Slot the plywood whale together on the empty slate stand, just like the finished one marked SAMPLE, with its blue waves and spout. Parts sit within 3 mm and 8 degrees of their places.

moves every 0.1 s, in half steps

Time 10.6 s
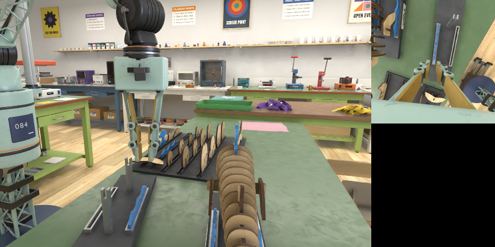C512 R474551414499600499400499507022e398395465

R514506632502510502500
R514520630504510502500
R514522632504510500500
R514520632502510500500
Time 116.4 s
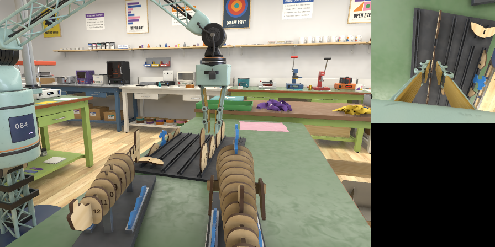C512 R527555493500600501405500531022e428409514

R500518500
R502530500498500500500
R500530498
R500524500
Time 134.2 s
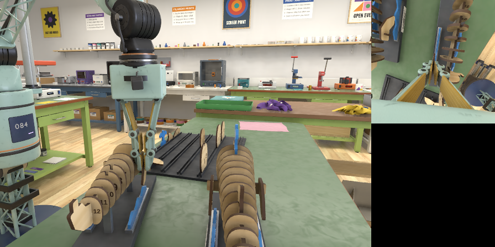C512 R473556405502600500400502504005e398399461

R502512500
R500512500
R500508500
R500504500
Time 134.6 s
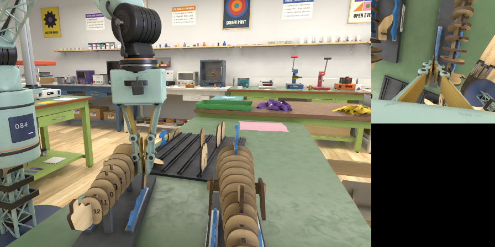C512 R473559405502600500400502504005e399400461

hold
hold
R500500500500500500510
hold
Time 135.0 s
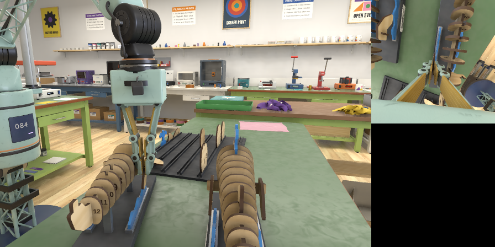C512 R473559405502600500400502504005e399400461

hold
hold
R500494500
R500482500
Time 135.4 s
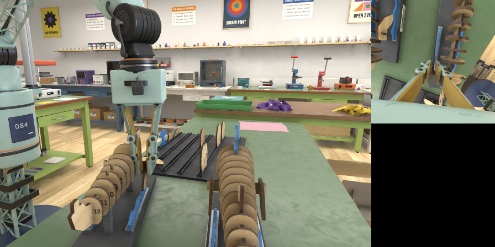C512 R473559405502600500400502504016e399400461

R500468500
R500460500
R500448500
R498430500
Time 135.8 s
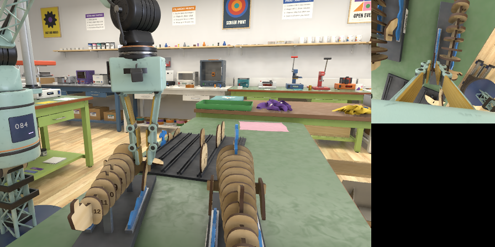C512 R473550405502600500400502504016e396395463

R498412512
R502402534
R506424570500500502506
R510468604498502504500
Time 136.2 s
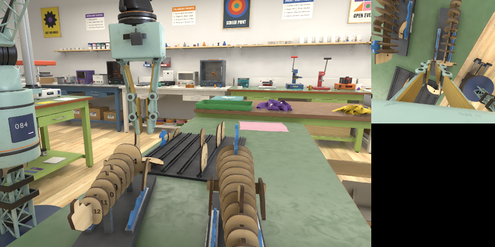C512 R474532412503600499400503504016e392382471

R514510626496504504500
R516524634494506504500
R514522634492506504500
R514524632494506504500
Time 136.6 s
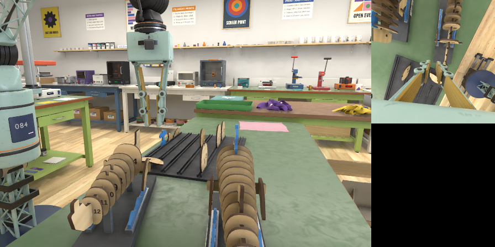C512 R477535439501600494400501508022e396376488

R512524632494506504500
R512524630494506502500
R514526632492508502500
R512524630492508502500
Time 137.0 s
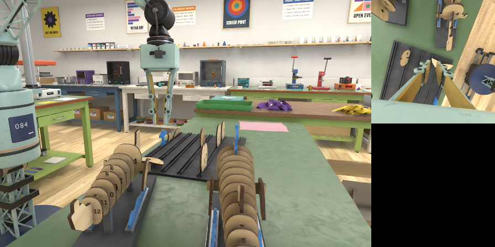C512 R479541467499599487401501513022e402373506

R514524630494506504500
R512524630494506504500
R514524632494506502500
R512524632494508502500
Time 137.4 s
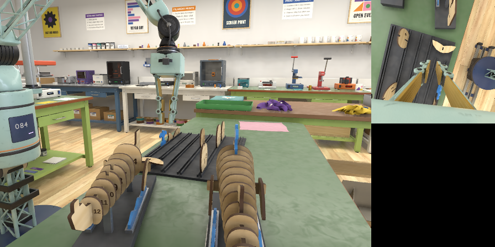C512 R482546495497598481402500518022e408374525

R512524632494508502500
R514526630492506502500
R514524630492506502500
R514526632494506502500
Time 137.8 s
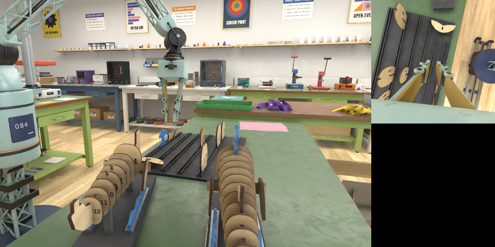C512 R485550522494596474403501523022e414379545

R514528632494508502500
R514524630494508502500
R512526630494506502500
R512526630494504502500
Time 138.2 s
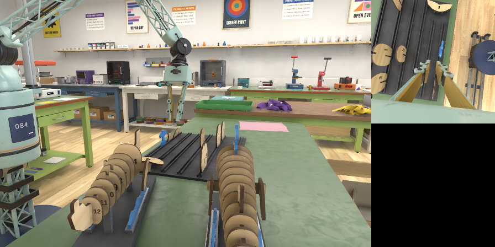C512 R488556550491595469404500529022e418387566

R512526624
R512524614500502500500
R508524590500502500500
R506528564
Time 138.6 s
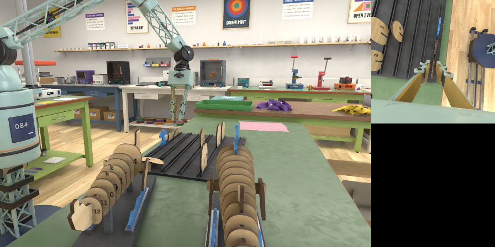C512 R490561574489593466405501531022e421396583

R502530532
R500524506
R500516496
R500508496
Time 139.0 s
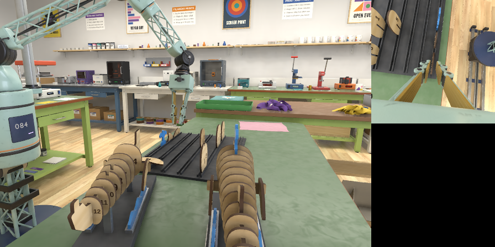C512 R490566578489593466405500531022e422400585

hold
hold
hold
R500506496
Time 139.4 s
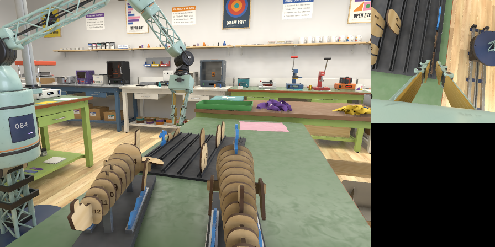C512 R490566578490594467405500531022e422400585

R498516494
R498526490
R498532488
R498532488502500498500
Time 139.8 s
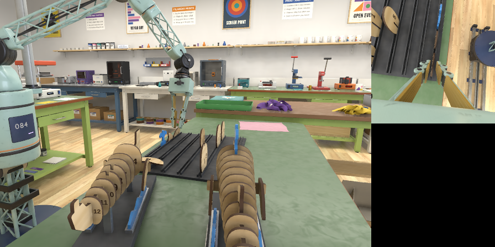C512 R490570576489594467405500531022e424403584

R496530490
R496520492
R500514496500500498478
hold
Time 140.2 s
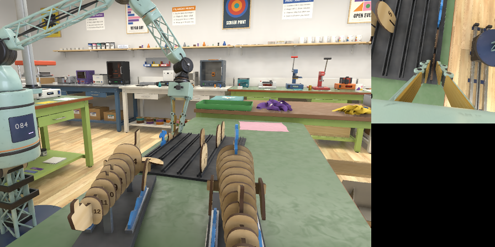C512 R489576574490594467405501531022e426405583

R500502500500500500500
hold
hold
hold
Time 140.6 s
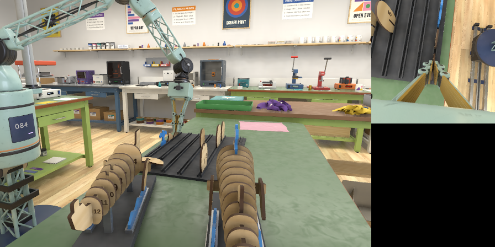C512 R489576574490594467405501531005e426405583

R500498500
R500486500
R500470500
R500440500
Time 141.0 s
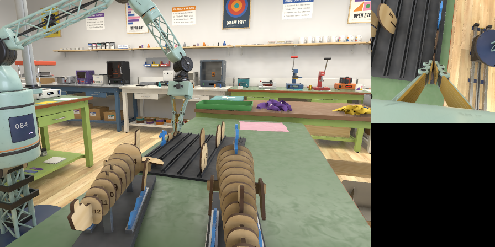C512 R489573574491594467405501531005e424403583

R498420494
R490414458
R478428416500500502500
R470446386504498502500
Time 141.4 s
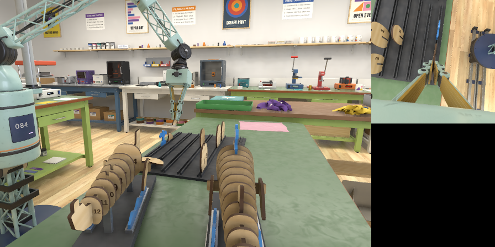C512 R487557566492594467405502530005e418389576

R468458376504498502500
R470466372504496502500
R468468372506496502500
R468468372508494500500
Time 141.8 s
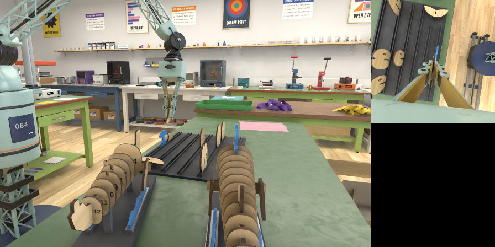C512 R481549539493596472404501527005e412377557

R468470372508494500500
R468468372506494500500
R468468372506492500500
R468470372508492500500
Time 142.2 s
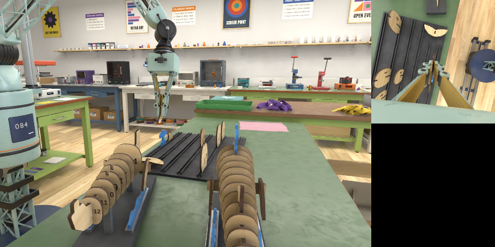C512 R474542512495598479402500522005e404368537

R468470372508494500500
R468470372508494500500
R468468372506492500500
R468468372506492498500
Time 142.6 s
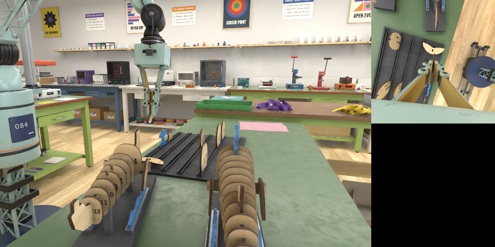C512 R467536485497599485401499516005e395363517

R466470372508494498500
R466470372508494500500
R468470372508492500500
R470468372506492500500
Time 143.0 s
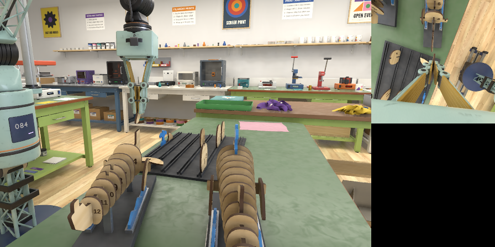C512 R460530458498600493401499510005e386361499

R470470372506494498500
R468472374506494498500
R466476372504494500500
R468492372504496500500
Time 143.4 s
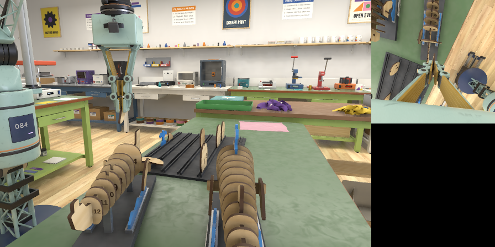C512 R453523431500600499400500505005e379363483

R470516376502498500500
R474558396
R480588422
R490602452
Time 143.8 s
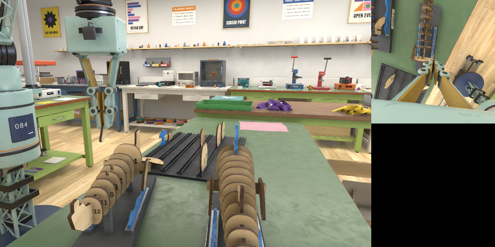C512 R448533409500600503400500504005e379373466

R496592478
R500572494
R500552500496498498500
R500532502
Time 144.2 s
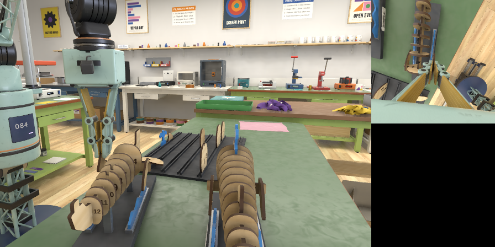C512 R447549405500600501400500504005e383382461

R500520504
R502512502
hold
hold
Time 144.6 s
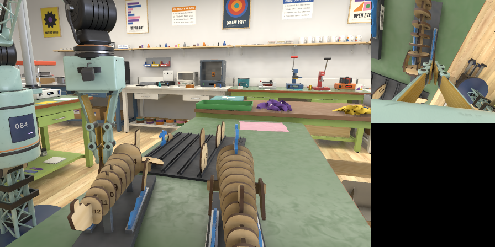C512 R447551406500600500400500504005e384383460

hold
R500502502
R500504502
R500506502500500498500
R500508500
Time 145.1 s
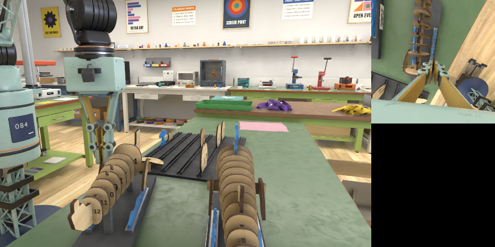C512 R447552406501600500400501504005e384383460

R500508500
R502510500
R502510500
R500510498
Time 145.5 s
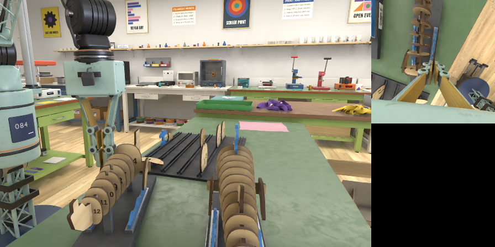C512 R447554406501600500400501504005e385385460

R500510500
R500510500
R500510500
R500510500
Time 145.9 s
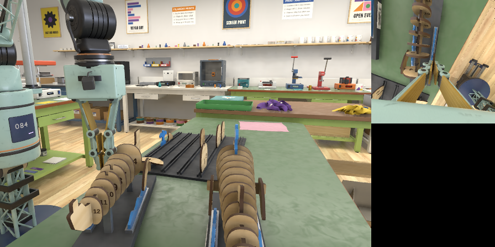C512 R447556406501600500400501504005e385386459

R500510500
R500510500
R500510500
R500510500
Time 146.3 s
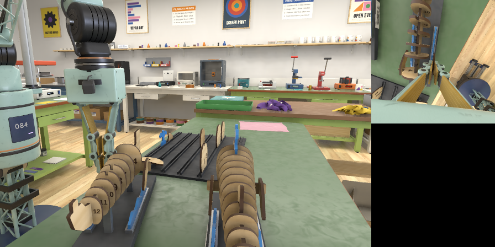C512 R447558406501600500400501504005e386387459

R500508500
hold
hold
hold
R500500500500500500510
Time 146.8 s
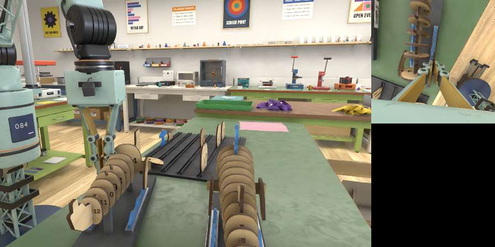C512 R447559406501600500400501504005e386388458

hold
hold
hold
hold
hold
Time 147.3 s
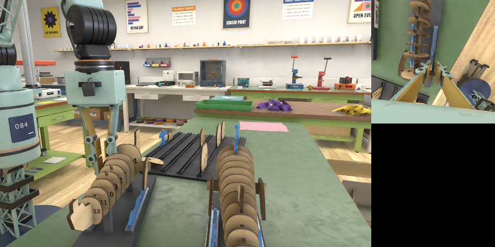C512 R447559406501600500400501504016e386388458

R500494500
R500484500
R500470500
R500462500
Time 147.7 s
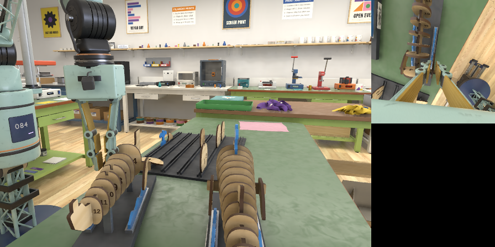C512 R447555406501600500400501504016e385386459

R500450500
R500434500
R504416508
R512402522
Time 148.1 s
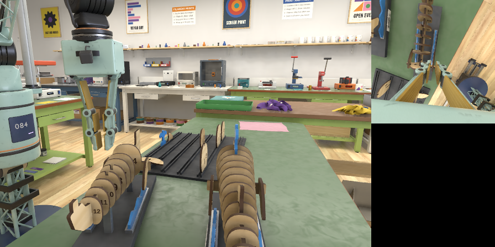C512 R448540407502600500400502504016e381377463

R530418550500502502506
R550458582500504502500
R564500604502506502500
R566518612502506502500
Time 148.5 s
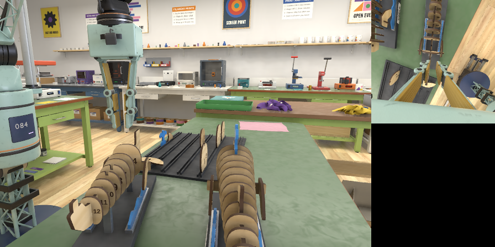C512 R457532422501600499400501506022e383371475

R566520612502508502500
R566522612502508500500
R566520612502508500500
R566520612502508498500
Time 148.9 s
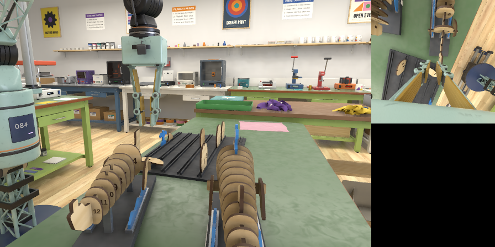C512 R472537448500600499401500513022e393373488

R568520612502508498500
R566522610502508498500
R566522610504508498500
R566520610504508498500
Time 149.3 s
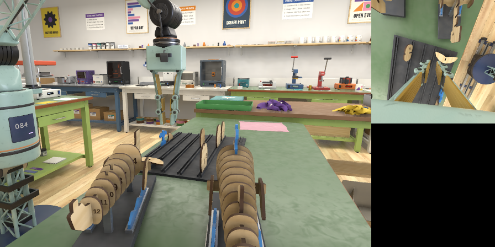C512 R486541471500600499402500519022e403377501

R568520610502508498500
R566520610502510498500
R568522610502510498500
R566520610502508498500
